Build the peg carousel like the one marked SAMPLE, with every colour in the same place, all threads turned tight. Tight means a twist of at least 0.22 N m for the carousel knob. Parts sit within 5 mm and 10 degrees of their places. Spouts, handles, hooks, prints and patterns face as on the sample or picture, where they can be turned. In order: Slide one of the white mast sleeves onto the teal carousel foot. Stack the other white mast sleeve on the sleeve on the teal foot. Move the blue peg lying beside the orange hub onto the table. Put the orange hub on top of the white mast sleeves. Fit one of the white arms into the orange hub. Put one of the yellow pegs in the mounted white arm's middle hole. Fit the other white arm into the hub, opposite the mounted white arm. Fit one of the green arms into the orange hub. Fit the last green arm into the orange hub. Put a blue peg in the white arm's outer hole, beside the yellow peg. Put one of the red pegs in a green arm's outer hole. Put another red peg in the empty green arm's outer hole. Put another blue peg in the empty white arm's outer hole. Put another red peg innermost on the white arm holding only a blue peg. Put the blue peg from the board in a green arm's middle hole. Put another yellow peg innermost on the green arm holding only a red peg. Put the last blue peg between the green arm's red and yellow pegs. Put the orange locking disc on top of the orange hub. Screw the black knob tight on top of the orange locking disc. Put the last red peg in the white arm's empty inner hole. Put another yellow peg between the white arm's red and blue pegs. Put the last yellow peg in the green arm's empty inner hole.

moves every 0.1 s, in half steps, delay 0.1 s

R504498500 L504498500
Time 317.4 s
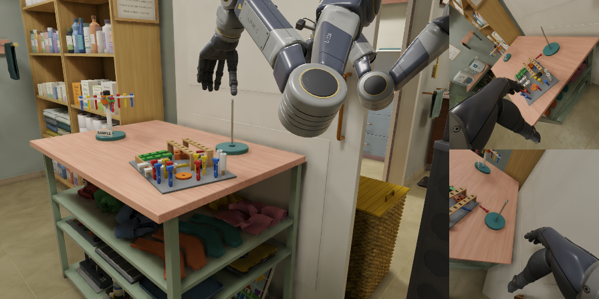C517 R567523550500600500458500591096t515488623i521606624m504606625r487607622l472604602e604527481 L497524460500600500542500409096t515512623i521394624m504394625r487393622l472396602e533521382

B500500502
B502501507
R502500498 L502498498 B503502515
B505503523
B506504530
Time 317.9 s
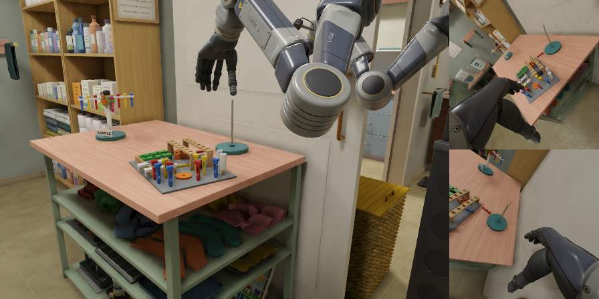C517 R561523549500600500454500589096t515488623i521606624m504606625r487607622l472604602e601527481 L495524456500600500546500411096t515512623i521394624m504394625r487393622l472396602e534520379

B508505536
B509506543
B511507549
B512508555
B513508560
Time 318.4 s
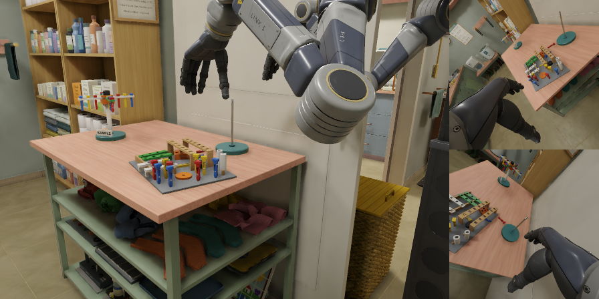C517 R537523541500600500439500580096t515488623i521606624m504606625r487607622l472604602e588527480 L488524438500600500561500420096t515512623i521394624m504394625r487393622l472396602e540520369

B513509565
B514510569
B515511573
B516511577
B517511579
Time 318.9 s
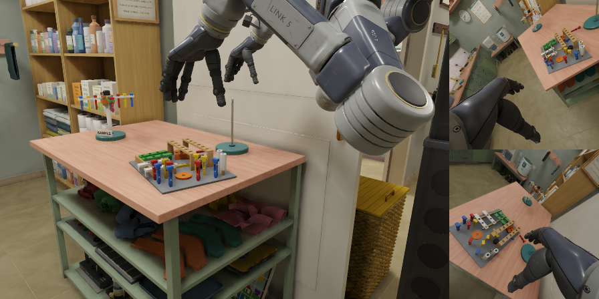C517 R504523519500600500420500560096t515488623i521606624m504606625r487607622l472604602e569527474 L485524407500600500580500440096t515512623i521394624m504394625r487393622l472396602e553520354

B517512580
B517512582
B517512583
B517512582
B517512581
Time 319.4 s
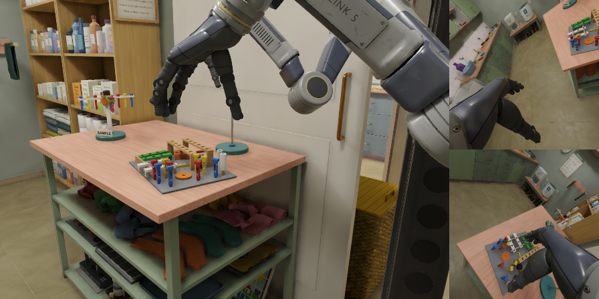C517 R475523484500600500405500533096t515488623i521606624m504606625r487607622l472604602e550527462 L491524371500600500595500467096t515512623i521394624m504394625r487393622l472396602e572520343

B517512580
B516511578
B515511575
B515510572
B514509568
